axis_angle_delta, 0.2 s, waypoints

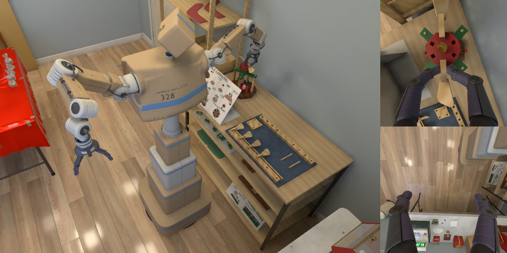R 286 -520 466, 0 0 -100, 0 100 0, 126, tips 0 -74 146, 0 74 147. L -180 763 277, -26 7 -96, 37 93 -3, 5, tips 0 11 145, 0 -11 146. Base. Camera 1076 -545 1417, -59 37 -72, 52 85 2

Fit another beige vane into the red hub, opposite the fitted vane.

right position: 0.0 0.0 0.0; index: 0.0 0.0 0.0
left position: 0.0 0.0 -0.6; rotation: 0.87 0.16 -0.46 0.1; gripper: 0.0; thumb: 0.0 -2.2 -1.2; index: 0.0 3.5 -2.3
base: 0.0 0.0 0.0
